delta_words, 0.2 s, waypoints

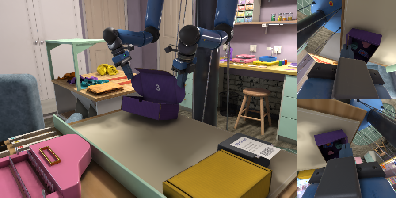R -100 237 1197, 39 92 -1, 40 -16 90, 2. L 134 239 1013, -8 92 38, -78 17 -60, 2. Base. Camera 423, -1 29 96, 100 3 0

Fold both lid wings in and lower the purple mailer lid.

R right 1 down 3 near 2 tipnear 2 ccw 9 tipleft 1 close 2 L left 5 down 1 away 1 tipnear 2 cw 9 tipleft 2 close 1 B500500500
